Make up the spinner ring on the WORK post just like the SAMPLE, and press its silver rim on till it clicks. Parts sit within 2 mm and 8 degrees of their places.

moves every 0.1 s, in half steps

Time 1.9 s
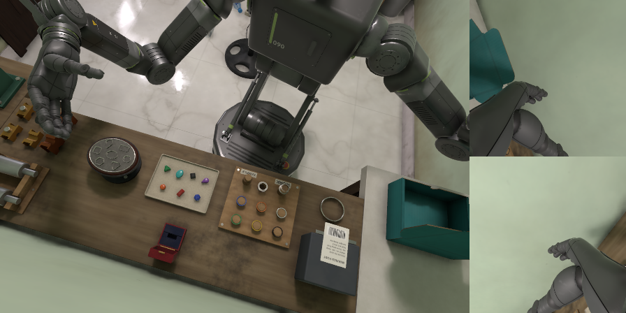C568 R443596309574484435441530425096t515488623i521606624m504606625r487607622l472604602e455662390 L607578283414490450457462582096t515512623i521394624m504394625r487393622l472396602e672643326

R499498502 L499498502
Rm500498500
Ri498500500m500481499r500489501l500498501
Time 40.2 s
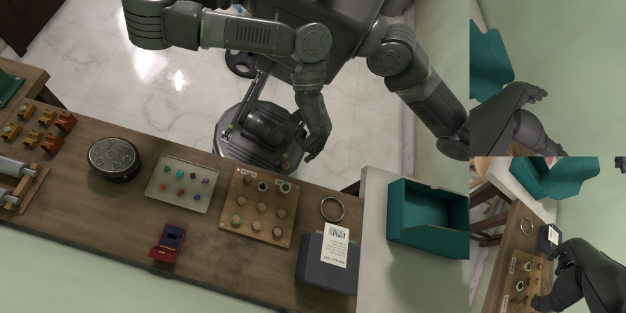C568 R549634310466587464572500431047t515504625i515589626m506544575r490540566l478539560e470591355 L607578283414490450457462582096t515512623i521394624m504394625r487393622l472396602e672643326

hold
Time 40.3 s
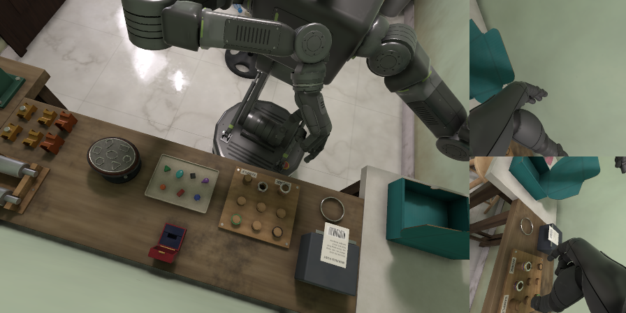C568 R549634310466587464572500431047t515504625i515589626m506544575r490540566l478539560e470591355 L608578283414490450457462582096t515512623i521394624m504394625r487393622l472396602e672643326

hold
hold
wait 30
done
